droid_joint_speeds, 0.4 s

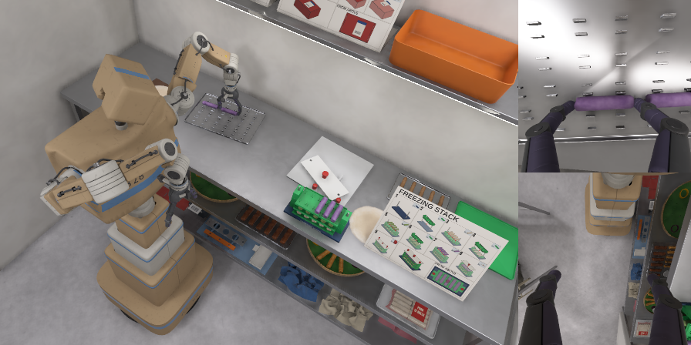R joints 136 -1 -103 106 -62 39 112, 283 -34 242, 0 0 -100, 0 100 0, 126, tips 0 -74 146, 0 74 147. L joints 60 123 -105 90 -48 16 70, -9 689 25, 0 0 -100, -99 -17 0, 87, tips 0 51 146, 0 -52 147. Torso joints 531. Base. Camera 827 -581 1414, -27 57 -78, 84 53 9

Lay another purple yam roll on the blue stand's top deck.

[0.00, 0.00, 0.00, 0.00, 0.00, 0.00, 0.00, 0.00, 0.000, 0.000, 0.000, 0.000, 0.000, 0.000, -0.02, 0.02, 0.04, 0.02, -0.02, 0.00, 0.00, 0.45, 0.000, -0.007, 0.000, 0.000, 0.018, 0.000, 0.000, 0.000, 0.000, 0.000]
